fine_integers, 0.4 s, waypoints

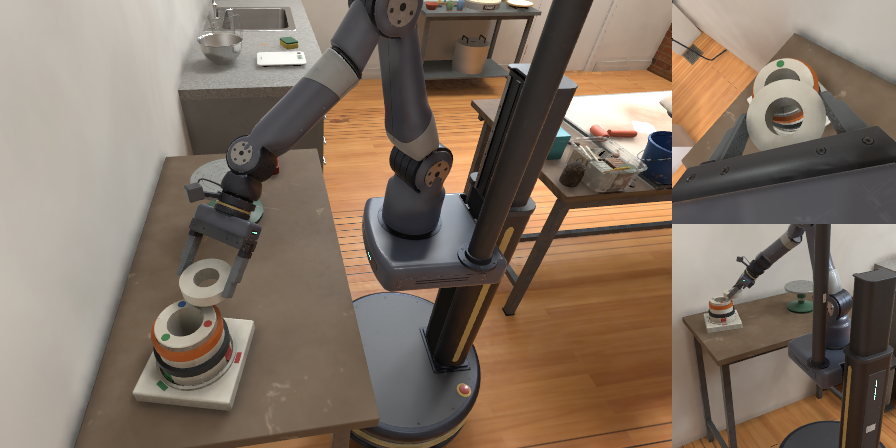R 513 274 173, 40 59 -70, 82 -57 0, 89. Base. Camera 357 750 700, -11 -75 -65, -99 12 3
51270,27444,17281,-23015,-12087,-9710,8893,0,0,0

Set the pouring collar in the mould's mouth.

52406,29267,17237,-23334,-12231,-9260,7922,3,-4,1
